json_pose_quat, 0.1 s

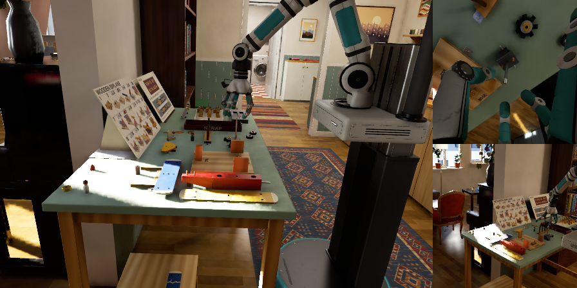R 483 -105 152, 2 9 -100, -98 21 0, 54, tips 0 -35 147, 113 -37 129, 21 28 146, -21 28 146, -113 -37 129. Base. Camera 591 1127 455, -2 -94 -34, -100 0 4
{"arm": {"position": [0.483, -0.105, 0.152], "rotation": [0.038, -0.628, 0.776, 0.029], "gripper": 0.054, "thumb": [0.000, -0.035, 0.147], "index": [0.113, -0.037, 0.129], "middle": [0.021, 0.028, 0.146], "ring": [-0.021, 0.028, 0.146], "little": [-0.113, -0.037, 0.129]}, "base": [0.000, 0.000, 0.000]}

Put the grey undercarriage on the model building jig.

{"arm": {"position": [0.483, -0.105, 0.123], "rotation": [0.038, -0.627, 0.778, 0.030], "index": [0.112, -0.037, 0.130], "middle": [0.021, 0.028, 0.147], "ring": [-0.021, 0.028, 0.147], "little": [-0.112, -0.037, 0.130]}}
